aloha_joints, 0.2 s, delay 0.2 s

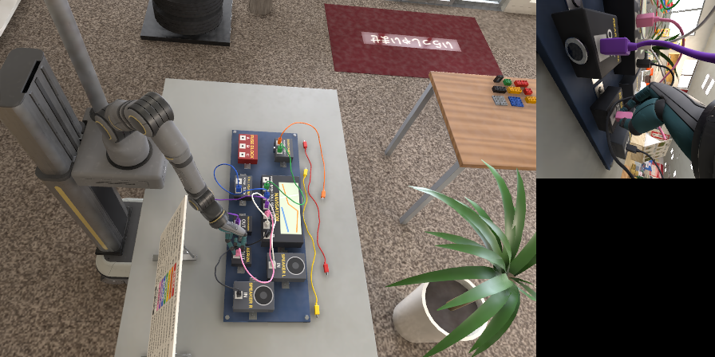R joints 41 39 3 122 3 -35 -57, 432 -309 58, 4 -66 -75, 100 1 5, 0, tips 5 34 102, 13 52 105, 6 38 53. Torso joints 580. Base. Camera 409 -710 1184, 10 52 -85, 99 -1 11
[0.710, 0.675, 0.057, 2.125, 0.057, -0.618, -0.994, 0.00, 0.005, 0.034, 0.102, 0.013, 0.052, 0.105, 0.006, 0.038, 0.053, 0.580, 0.000, 0.000, 0.000]

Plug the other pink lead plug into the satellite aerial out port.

[0.721, 0.699, 0.053, 2.122, 0.042, -0.622, -0.989, 0.00, 0.017, 0.062, 0.087, 0.020, 0.020, 0.088, 0.006, 0.037, 0.053, 0.579, 0.000, 0.000, 0.000]
